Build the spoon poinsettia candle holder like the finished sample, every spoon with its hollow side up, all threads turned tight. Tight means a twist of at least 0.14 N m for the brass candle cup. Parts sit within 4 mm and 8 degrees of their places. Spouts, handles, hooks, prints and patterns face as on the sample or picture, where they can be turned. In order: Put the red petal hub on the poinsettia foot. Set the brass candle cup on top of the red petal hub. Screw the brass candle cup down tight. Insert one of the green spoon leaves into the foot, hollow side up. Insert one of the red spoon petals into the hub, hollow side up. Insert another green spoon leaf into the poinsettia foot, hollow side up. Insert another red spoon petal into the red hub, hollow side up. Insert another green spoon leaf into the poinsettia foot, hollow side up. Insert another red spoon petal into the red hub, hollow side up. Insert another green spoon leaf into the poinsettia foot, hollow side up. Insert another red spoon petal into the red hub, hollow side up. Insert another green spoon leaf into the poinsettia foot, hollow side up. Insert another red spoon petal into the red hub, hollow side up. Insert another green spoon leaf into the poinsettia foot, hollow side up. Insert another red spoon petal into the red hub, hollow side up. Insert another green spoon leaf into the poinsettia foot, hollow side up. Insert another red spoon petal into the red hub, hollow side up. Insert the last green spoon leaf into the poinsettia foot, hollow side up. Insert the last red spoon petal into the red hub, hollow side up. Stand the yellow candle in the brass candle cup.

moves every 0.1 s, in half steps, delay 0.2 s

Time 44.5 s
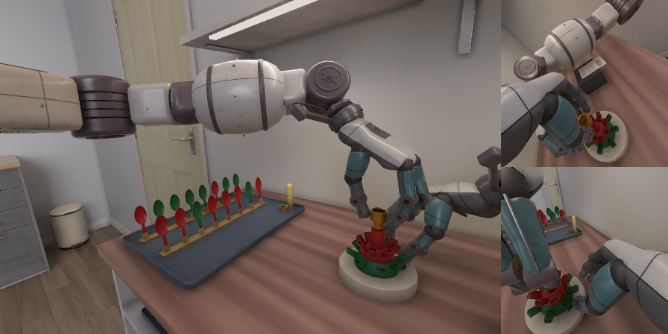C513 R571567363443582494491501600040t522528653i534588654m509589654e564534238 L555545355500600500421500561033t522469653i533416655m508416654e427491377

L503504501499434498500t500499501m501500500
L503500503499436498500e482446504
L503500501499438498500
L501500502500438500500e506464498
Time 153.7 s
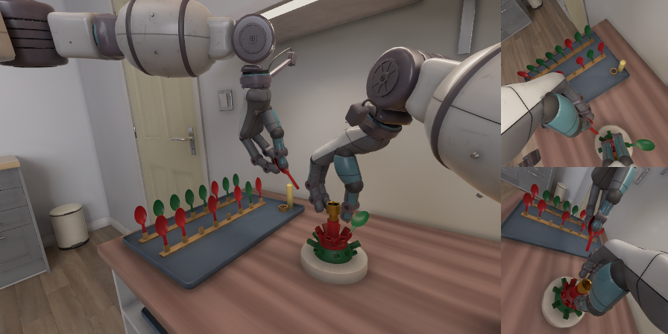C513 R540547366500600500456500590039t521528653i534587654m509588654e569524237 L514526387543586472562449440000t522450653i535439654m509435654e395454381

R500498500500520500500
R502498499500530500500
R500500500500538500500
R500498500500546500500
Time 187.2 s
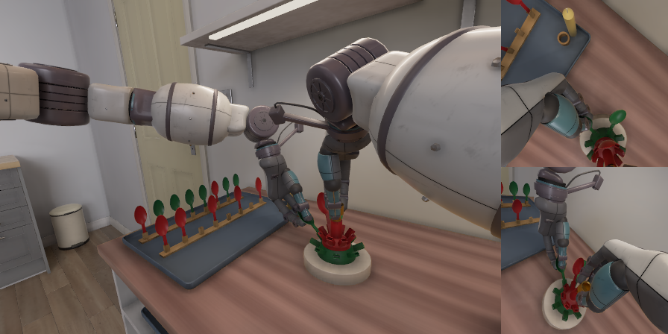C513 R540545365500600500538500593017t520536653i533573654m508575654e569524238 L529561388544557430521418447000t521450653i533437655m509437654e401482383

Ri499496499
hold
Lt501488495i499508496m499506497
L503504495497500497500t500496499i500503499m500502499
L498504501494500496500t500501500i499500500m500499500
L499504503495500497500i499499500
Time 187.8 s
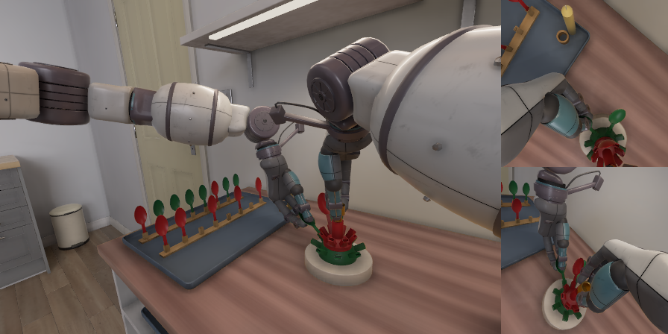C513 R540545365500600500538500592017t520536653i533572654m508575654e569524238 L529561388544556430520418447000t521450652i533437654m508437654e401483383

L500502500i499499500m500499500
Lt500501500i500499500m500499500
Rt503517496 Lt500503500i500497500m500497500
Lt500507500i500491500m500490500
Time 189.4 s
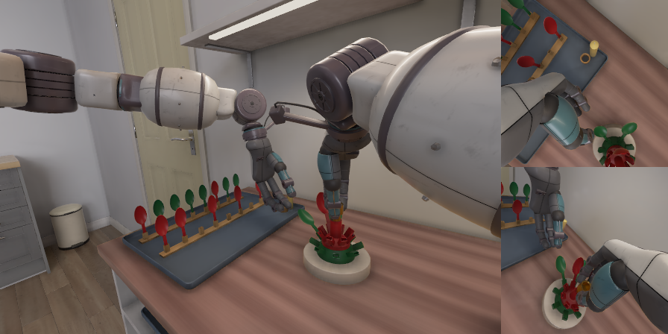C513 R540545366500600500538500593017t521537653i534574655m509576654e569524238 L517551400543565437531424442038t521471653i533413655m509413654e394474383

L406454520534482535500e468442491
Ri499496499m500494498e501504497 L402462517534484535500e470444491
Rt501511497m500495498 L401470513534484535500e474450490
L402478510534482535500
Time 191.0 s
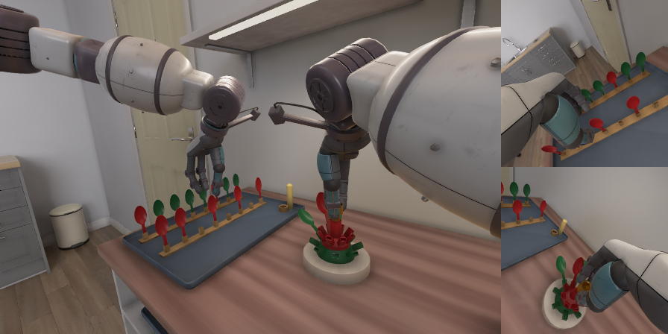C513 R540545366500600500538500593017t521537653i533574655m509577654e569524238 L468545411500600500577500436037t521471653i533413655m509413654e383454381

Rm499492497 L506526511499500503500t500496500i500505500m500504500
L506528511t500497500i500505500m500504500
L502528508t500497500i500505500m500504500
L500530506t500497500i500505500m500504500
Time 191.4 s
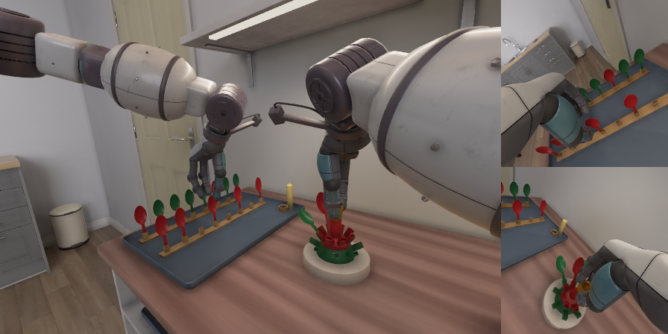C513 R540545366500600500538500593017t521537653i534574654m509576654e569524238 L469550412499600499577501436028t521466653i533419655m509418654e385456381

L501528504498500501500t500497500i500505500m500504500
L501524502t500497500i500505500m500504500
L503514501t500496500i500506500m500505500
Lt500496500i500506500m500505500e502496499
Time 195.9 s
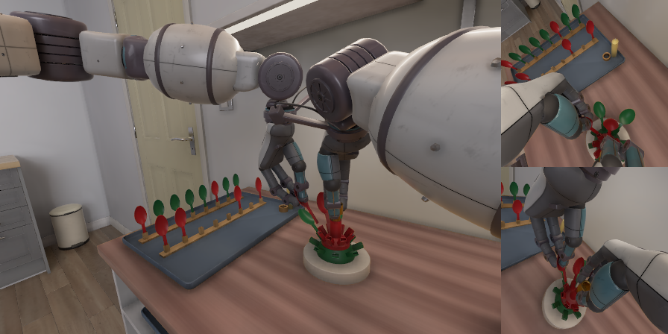C513 R540545366500600500538500593017t521538653i534574655m509576654e569524238 L524545381540587470562451439000t522450652i534437654m509437654e408461381

L511520490
L513524489
L515528487t502482493i497512495e522506497
L517530486
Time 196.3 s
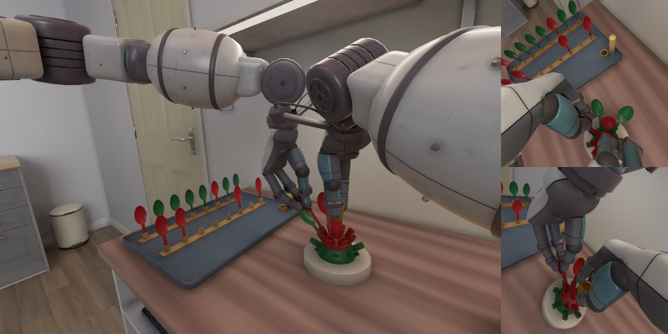C513 R540545365501600500538500593017t521537653i534573654m508576654e569524238 L525547379540587471561451438000t522449652i534437654m509437653e410463381

L515526487
hold
hold
hold
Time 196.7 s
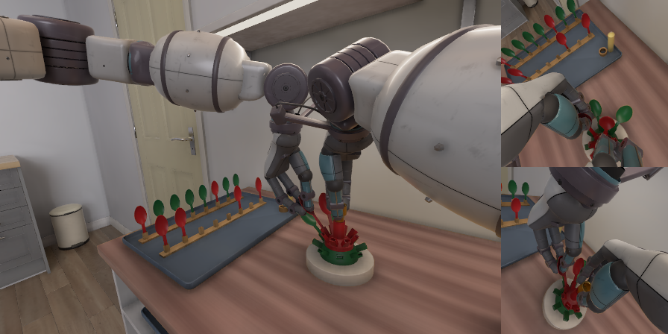C513 R541545365501600500538500592017t519537653i533572654m508576654e569524237 L527549379541587471562451439000t522448651i535436655m509436653e411463381

L510518486501500502500
L510516484503498503500
L510516484505498503500
L510516484505498503500
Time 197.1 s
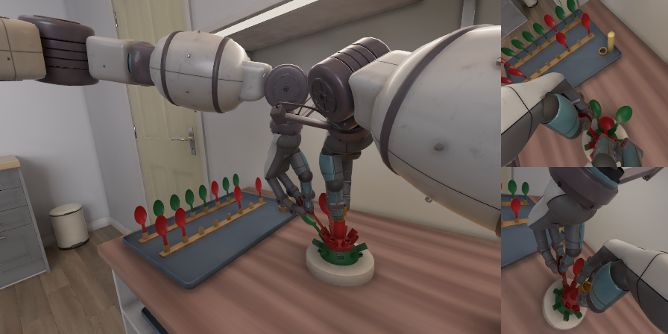C513 R541545365501600500538500592017t519537653i533572654m508576654e569524237 L527549379541587472562451438000t522447651i535435655m509436654e412463381

L510514484505498503500
L510514484504496505500
Rt504518495i499497498 L510514484504496505500
L508514487505498503500
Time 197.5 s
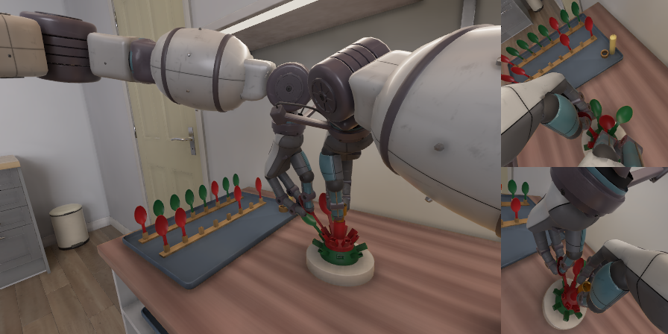C513 R541545365501600500538500592017t519537653i533571654m508576654e569524237 L527549378540589477564455438000t523447651i535435655m509435654e413462380

L508514487505498503500
Rt505522494i499495499m500491497 L508516487503498503500
Rt505524492i499494498m500490496 L510514486503498503500
Ri499493498 L508514487505498503500
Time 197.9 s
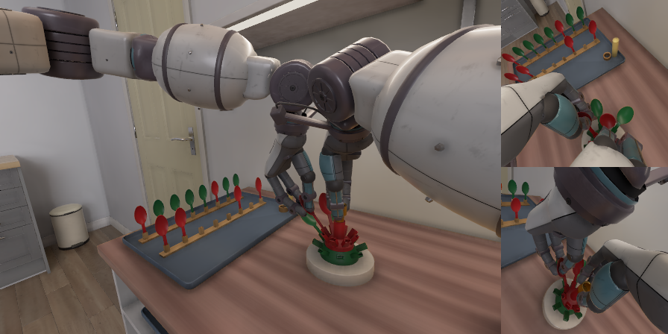C513 R541545365501600500538500592017t520537653i533572653m508576654e569524237 L527548377539590482567459438000t523447651i535435655m509435654e415460379

Rt505523493i499494498 L509514489506496504500
L507514489
L510518491503498501500
Rt505521494i499495499 L510520491
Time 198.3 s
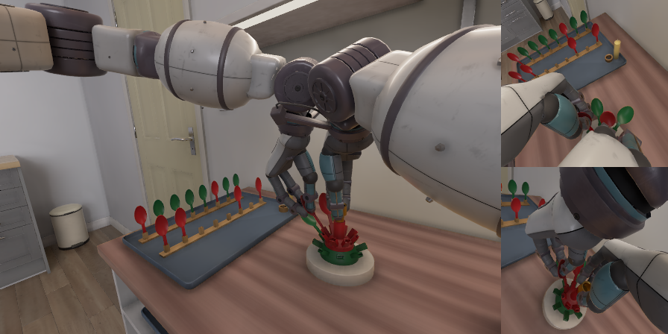C513 R541545365501600500538500592016t520537653i533572654m508576654e569524237 L527548376537592486569463438000t522447651i535435655m509435654e418459379

Rm500491497 L510520491
Rt505520494 L508520493
Ri499496498
Rt505518495m501492497
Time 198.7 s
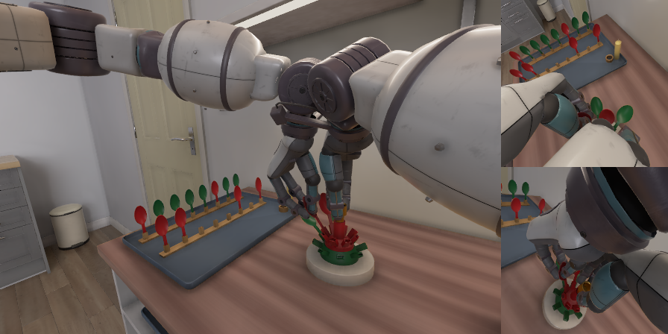C513 R541545365501600500538500592016t520537653i533572654m508576654e569524237 L528549375537592489570464438000t523447651i535435655m509435654e420459378

Ri499497499
hold
Rt505519495i499496499m500492497
L507520496496502501500
L508520498494502502500
L506522500494502500500
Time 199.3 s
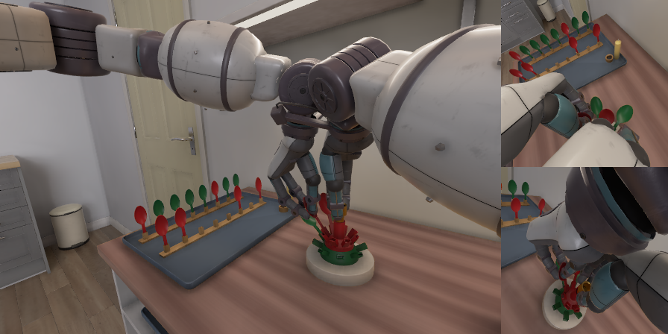C513 R541545365501600500538500592017t520537653i533572654m509576654e569524237 L528549375537592488570464438000t522447651i535435655m509435654e420460378

Rt504517495i500497499 L506522500494504500500
Rm500493497 Le508502499
L509518495
Rt505517495i499497499
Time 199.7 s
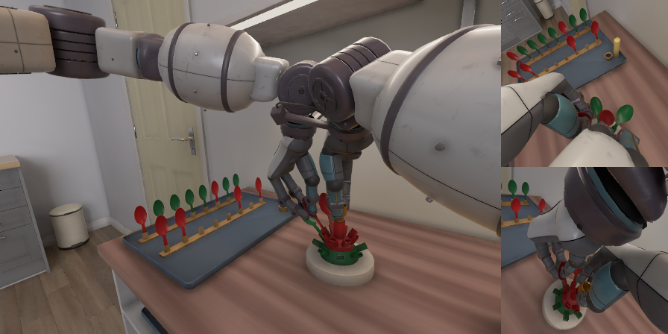C513 R541545365501600500538500592017t520537653i533572654m509576654e569524237 L528550376537592485569462438000t522447651i535435655m509435654e419461379

Rt505519495i499496499m500492498 L509518495498500501500
Rt505521494m500491497
L508520493
Rt505520495 L510522493
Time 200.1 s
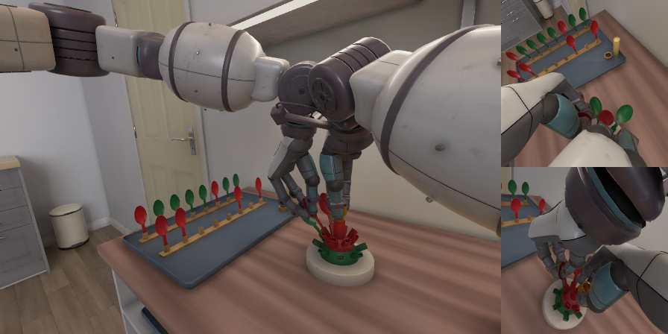C513 R541545365501600500538500592017t520537653i533572654m509576654e569524237 L528550376537592484569462439000t522447651i535435655m509435654e419460378

Rt505519495m499492497
L508522493
Rt505517495i499497499
Rt505516496i499498499m500493498
R494514506501500502500t504512497m501495498 L506520494t501488496i497510496m499508496
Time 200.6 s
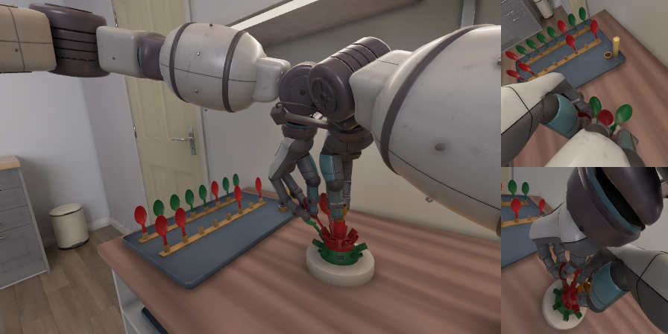C513 R541545365501600500538500592017t520537653i533572654m508576654e569524237 L529550376537592485569462439000t522447651i535435655m509435654e420460378

Rt501504499i500499500m500498499 L502512493499500496500t500496499i499503499m500503499
Rt501500500i501500500m500501500 L496506495499500492500t500501500i499500500m500499500
Rt500499500i500501500 L497506497i499500500
Rm500501500 L499506496499500498500t499501500
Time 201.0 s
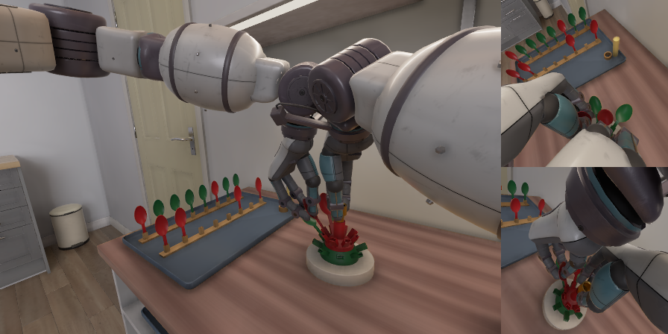C513 R541546365500600500538500592018t520536653i533572654m508577654e569525237 L528550375539591485568460439000t523446651i536433656m510434655e417460379

Ri500502500m500501500 Lt499501500i500500499m500499500
Rt500498500i500504500m500503500 Lt499503500i500497499m500497500
Rt501494499i500509500m500507500 L500504500t499510501i500492499m500491500
Rt501491500i500512501m500509501 L499500503t499518502i500486499m500488500
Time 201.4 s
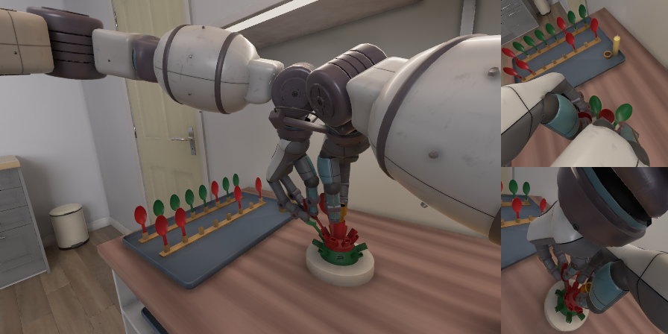C513 R540547366500600500538500592022t520534653i533574654m508579654e569525238 L528550375541590485567459439000t523449651i535431655m509433654e417460379

Rt501495500m501506500 L493488504t499518502i499487499m500487500
Rt501500500i501505500 L487474506t500515501i499489500m500488500
L483464506
L481462506t500503500
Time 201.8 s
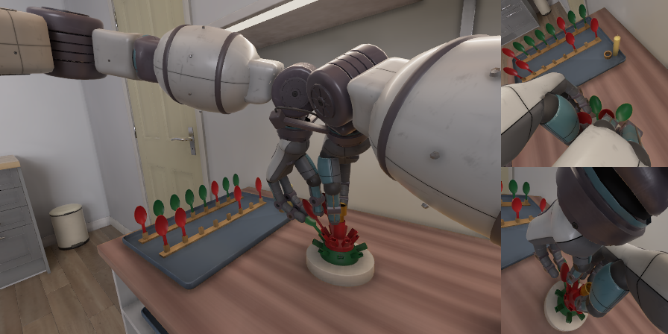C513 R540547366500600500538500592039t521527653i533586655m509587654e569525238 L527549375541590485568459439028t521467653i535417654m509419654e415459379

Ri500501500 L476460512501500502500i499499500e475474500
L469458522502500506500t500499500
L451458539503500510500
R498500501500498500500 L432460557504500513500t500499500
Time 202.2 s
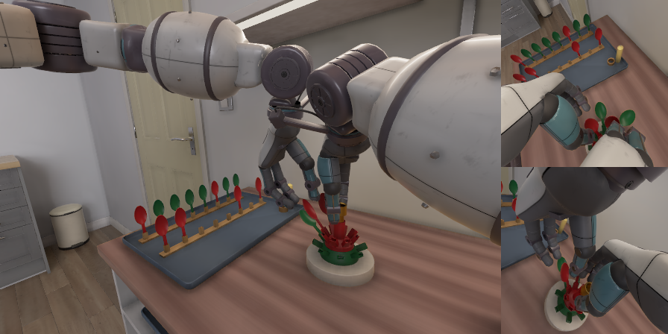C513 R540547366500600500538500592038t521529653i534587654m509587654e569525238 L523541377540590485568459439038t522472653i534413654m509413654e411456380

R498500501500492500500 L416466573505498515500e444478501
R498500501500484500500 L409474584506498517500e441478500
R502498499500472500500 L408482586507500517500e439488501
R502500499500462500500 L409490588508500518500e439496501
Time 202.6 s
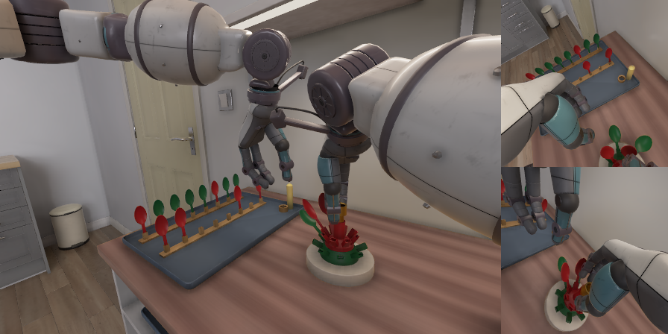C513 R540547366500600500536500593038t521529653i534587654m509587654e569525237 L509533389533594488571467438038t522471653i533413654m509413654e400451380

R502500499500454500500 L407496589506500519500e449498499
R503498501500450500500 L407500591506500517500e451500499
R503496501501448502500 L407506591507500517500e451504499
R500498500501448502500 L409512590510500518500e458508499
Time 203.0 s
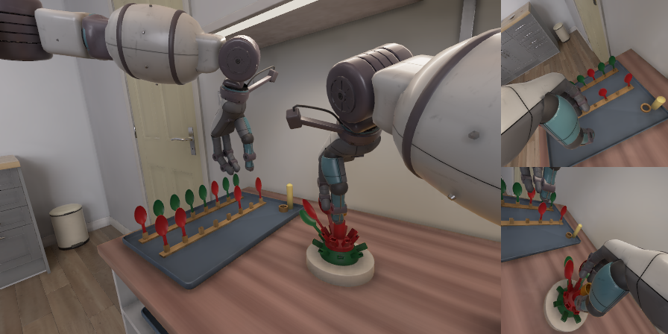C513 R540547366501600500510500600038t521529653i534587654m509587654e571523235 L489530408520598492574479437038t522471653i533413654m509413654e387450380

R500498500501452502500 L410522588508500518500e462514500
R502500499501460502500 L417532583507498517500e471518501
R501498502500472500500 L432544570507498515500e484514501
R500500500500482500500 L449552552506500513500
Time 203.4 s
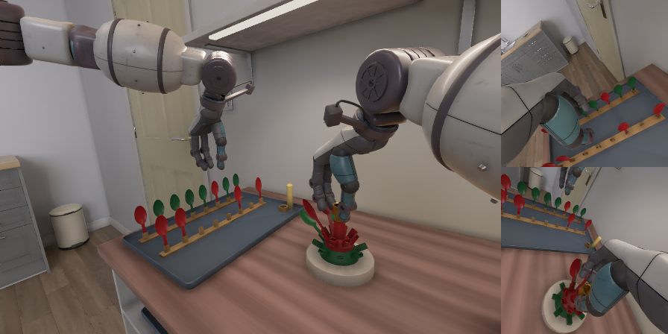C513 R540546365500600500472500596038t522529653i534587654m509587654e572521235 L468532427508600496576491436038t522471653i533413654m509413654e377452380

R500500500498490501500 L473550528
Rt499501500 L490542509503500503500
L500524500
Rt499502500
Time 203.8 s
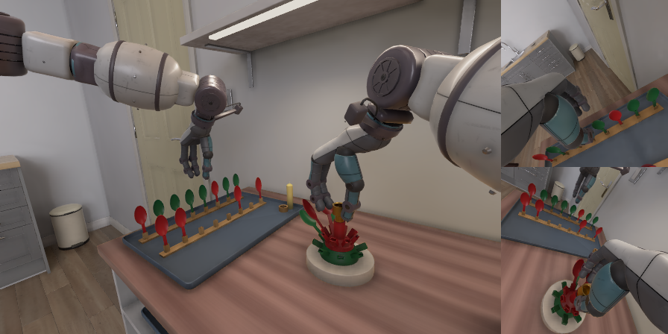C513 R540546366500600500457500591039t522528653i534587654m509587654e571520236 L456543439500600499577500436037t522471653i533413654m509413654e375457381

Rt499502500
Rt499502500
R502500499t499500500i500499500m500499500 L501502502t500499500i500501500m500502500
R507500496t500499500i500495500m500495500 L502512506t500496500i500504500m500505500
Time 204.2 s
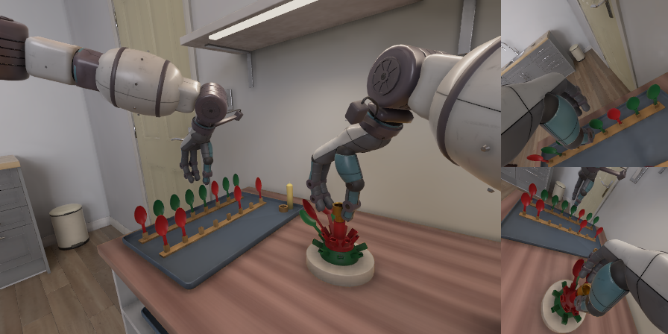C513 R540546365500600500458500591038t521528653i534587654m509587654e571520236 L456545439499600500577501436037t522471653i533413654m509413654e376457381

R511500490i500492500m500492500 L504522507
R510500491i500490500m500490500 L504528507t500496500i500504500m500505500
Rt500506500i500499500m500500499 L504526507t499497500i500504500m500505500e516506503
Rt501519496i499496498m499496498 L502528508498500501500t499497500i500504500m500505500
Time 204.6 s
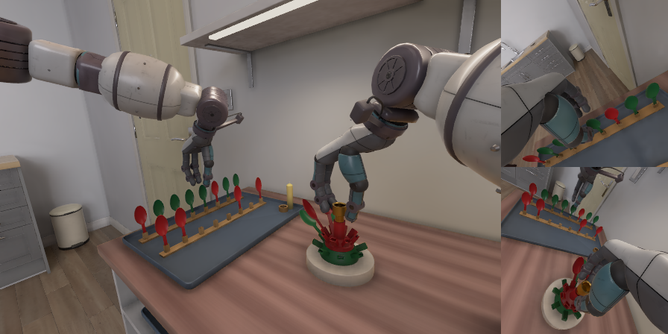C513 R542546364500600500458500591033t521528653i534581654m509581654e572520235 L456548440499600500577501436030t522468653i533417654m509418654e377458381

Rt503531491i498490496m499491495 L502528506t500497500i500504500m500505500
Rt504534488i498485495m499485494 L501528502t500497500i500504500m500505500
Ri498485495 L501524502500500500500t500496500i500504500m500505500
Ri498484495m499486495 Lt500496500i500504500m500505500
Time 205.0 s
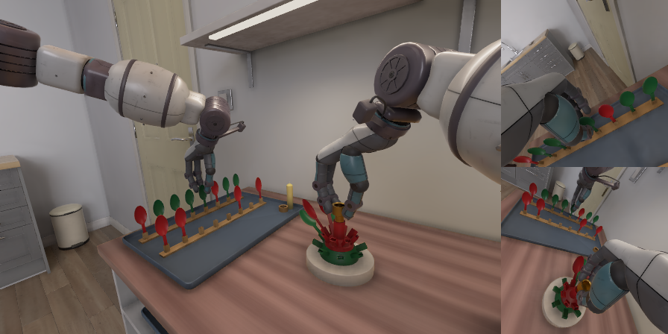C513 R542546364500600500458500591017t522540651i533578653m508577652e572520234 L457555441499600499577501436020t521464653i533422654m509425654e380461382

Rt502523492i498487496m500489496 L500504500t500496500i500505500m500505500
Rt502519494i498490497m500492497 Lt500496500i500505500m500505500
Lt500496500i500505500m500505500
Lt500496500i500505500m500504500
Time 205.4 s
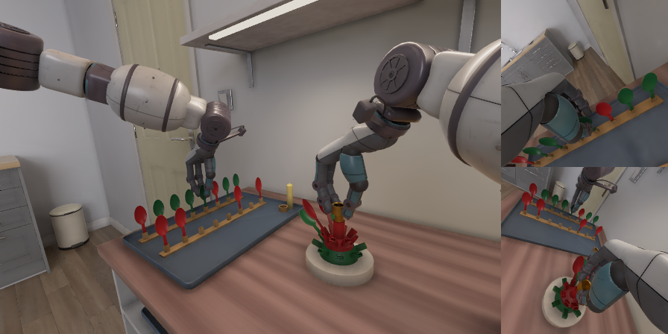C513 R542546364500600500458500591017t522540652i534577654m509577653e572520235 L457557441499600499577501436009t522459653i533428655m509431655e380462382

Lt500496500i500505500
Lt500496500i500505500
Lt500496500
Lt500496500
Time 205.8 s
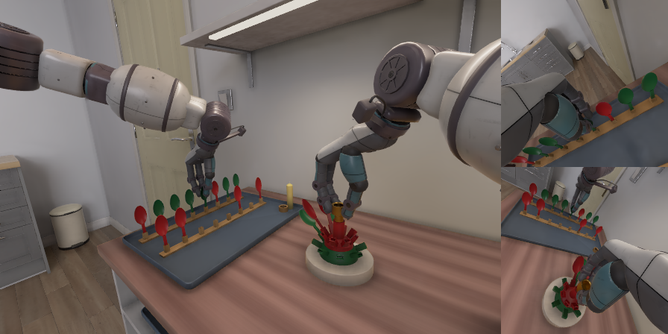C513 R542546364500600500458500591017t522540652i533577654m508577653e572520235 L457557441499600499577501436000t522455653i534433655m509435655e380462382

Lt499500500m500501500
Lt500492497i499505498m499505497
Lt502484494i498509496m499509495
R500498500 Lt503478491i497511495m498511494
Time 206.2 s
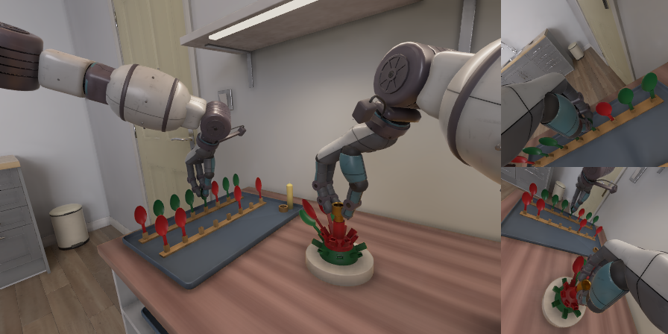C513 R542546364500600500458500591017t522540652i533577654m508577653e572520235 L457557441499600499577501436000t522453653i534435655m509435655e380462382

R500488500
R501478502500502500500 L500498500
R499478503502514499500t502523492i498487496m500489496 L500482500
R496480501502528499500t502527490i498486495m500487495 L499462498
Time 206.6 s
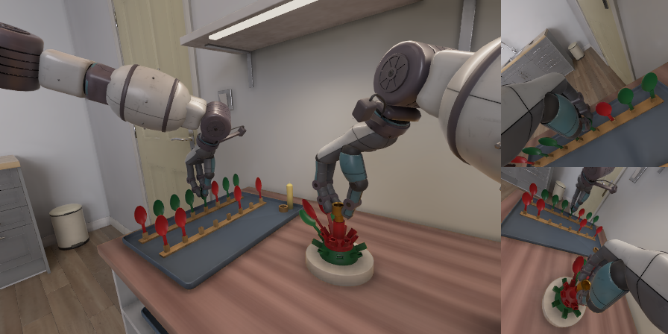C513 R542545364500600499458501591017t522540652i533578654m508577653e572520235 L457557441498600499577501436000t521450652i533437654m508437654e380462382

R494484500502540499500t503530488i498484494m499485493 L501448496497502497500e486476494
R494486502502548499500t503529488e506494494 L508444491491504492500e486476494
R494480502500552500500t503531488i497481494m499483493 L534448481484508484500e491484497
R495478504500552500500t503530488i497482494 L562456465478512478500e499490498
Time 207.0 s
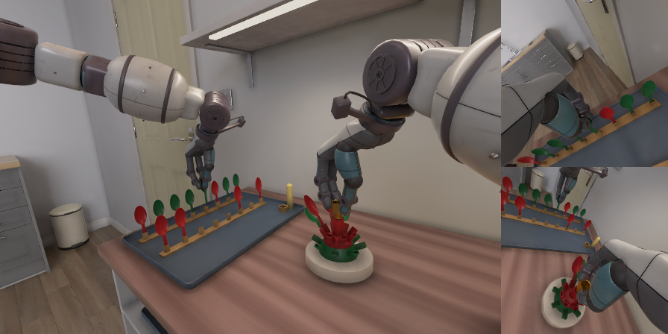C513 R542544365500600500480500598016t521541652i534578654m508577654e572520234 L458549441500600497576498435000t521450652i533437654m508437653e379459381

R495486504502552499500 L587472451472514473500e513496500
R496494501502550499500t503527490i498484495m500486494 L603490442469516470500e522510503
R496488501502540499500t502524491i498486495m500487494 L610502437468518466500e527518506
R494492502500530500500t502522493i498487496m499488495 L609514434468518466500
